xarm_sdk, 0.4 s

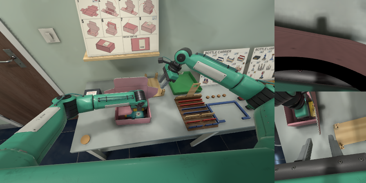R 588 -193 955, 0 36 -93, 100 1 0, 41. L 547 -45 738, 22 0 -97, 2 -100 0, 87. Base. Head -4 50. Camera 133 -7 1440, 64 -4 -77, -7 -100 0
right.set_servo_cartesian([588.3, -193.0, 955.2, 180.0, -21.2, 90.8])
right.set_gripper_position(313)
left.set_servo_cartesian([546.6, -44.5, 737.8, 180.0, -12.9, 1.0])
left.set_gripper_position(675)
base.move(0.0, 0.0, 0.0)
head.move(-3.9, 50.0)

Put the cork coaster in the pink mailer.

right.set_servo_cartesian([588.3, -193.2, 955.2, 180.0, -21.2, 90.8])
left.set_servo_cartesian([542.5, -45.0, 776.9, 180.0, -12.9, 1.0])
